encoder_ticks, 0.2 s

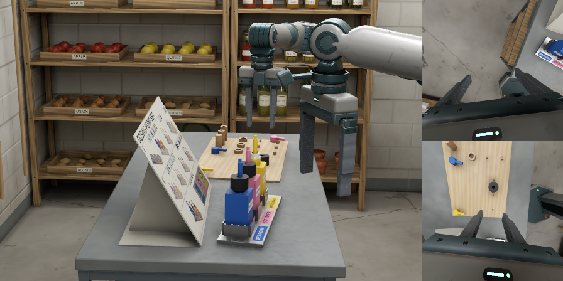R joints 95 77 -86 122 -84 97 -8, 459 -432 163, 0 0 -100, -80 60 0, 57. L joints 106 42 -93 82 -79 99 -139, 674 310 254, 0 0 -100, 0 -100 0, 128. Torso joints 710. Base. Camera 1323 1401 679, -35 -90 -27, -93 36 0
3130,2922,1072,3440,1091,3150,1962,57,3254,2527,987,2982,1147,3174,462,128,710,0,0,2048

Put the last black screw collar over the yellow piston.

3077,3011,1056,3448,1045,3102,1645,57,3254,2526,987,2982,1146,3174,461,128,710,0,0,2048
